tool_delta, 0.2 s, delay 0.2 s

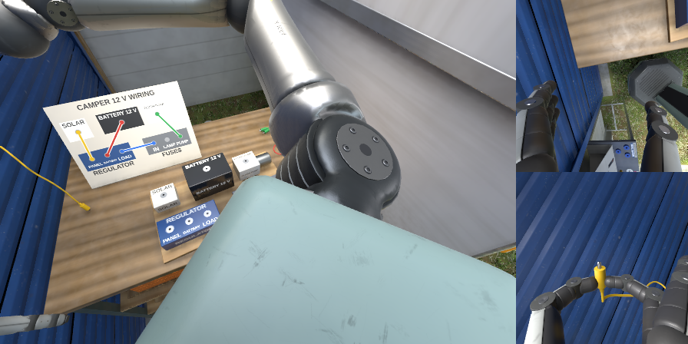R -572 151 353, -98 15 8, 17 79 59, 7, tips 0 -14 128, 23 104 128, 0 11 130, -23 104 128. L -439 460 0, -15 99 7, 98 15 11, 126, tips 0 76 145, 23 -74 147, 0 -74 147, -23 -74 147. Base. Head -63 54. Camera 680, 0 81 59, 100 0 0

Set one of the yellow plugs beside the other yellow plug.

R405507491480481479493t500514492i500500500m500477484r500500500 L500500500 B500500500
